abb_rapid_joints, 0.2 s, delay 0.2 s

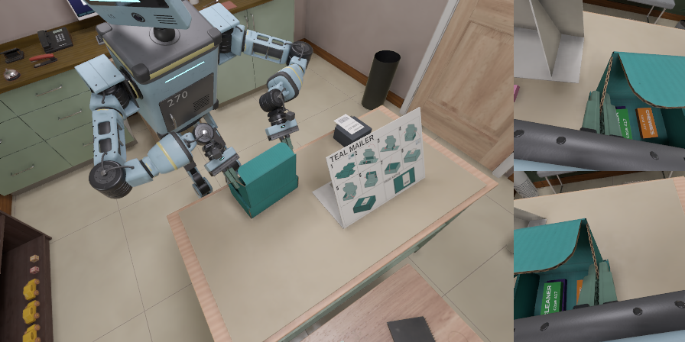R joints 95 34 -87 121 27 -89 88, 529 -109 185, 72 0 -69, -1 -100 -1, 2. L joints 92 42 -81 115 35 -65 60, 568 118 183, 67 -24 -70, -34 -94 0, 2. Torso joints 442. Base. Camera 995 -343 917, -50 35 -79, 67 74 -10
T_ROB_R: MoveAbsJ [94.8,34.0,-87.4,121.2,27.4,-88.6,87.7], vmax, fine, tool0;
T_ROB_R: g_MoveTo 2.5;
T_ROB_L: MoveAbsJ [91.9,41.8,-81.4,115.2,35.4,-65.3,60.2], vmax, fine, tool0;
T_ROB_L: g_MoveTo 2.4;
Set_torso [442.2];
Set_base [0.0,0.0,0.0];

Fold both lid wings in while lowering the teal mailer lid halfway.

T_ROB_R: MoveAbsJ [94.5,22.4,-89.5,114.8,23.8,-104.2,102.0], vmax, fine, tool0;
T_ROB_R: g_MoveTo 3.1;
T_ROB_L: MoveAbsJ [89.2,36.4,-81.4,116.9,22.7,-79.2,76.1], vmax, fine, tool0;
T_ROB_L: g_MoveTo 3.1;
Set_base [-0.1,0.0,0.0];
